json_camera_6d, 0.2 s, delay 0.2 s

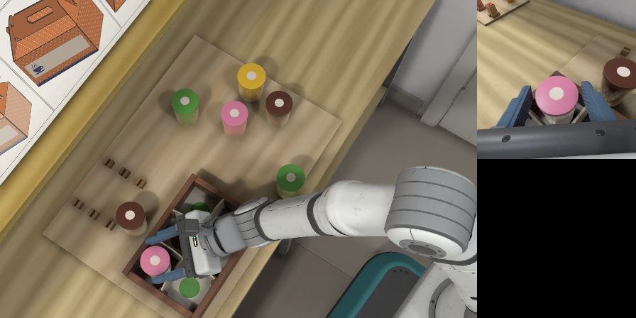R -149 184 1242, -82 35 46, -21 -92 33, 62. Base. Camera 1334, 0 -34 -94
{"arm": {"position": [-0.149, 0.184, 1.242], "rotation": [-0.534, -0.178, -0.827, -0.205, -0.921, 0.331], "gripper": 0.062}, "base": [0.000, 0.000, 0.000]}

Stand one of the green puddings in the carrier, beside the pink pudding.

{"arm": {"position": [-0.109, 0.153, 1.228], "rotation": [-0.548, -0.174, -0.818, -0.205, -0.920, 0.333], "gripper": 0.075}, "base": [0.000, 0.000, 0.000]}
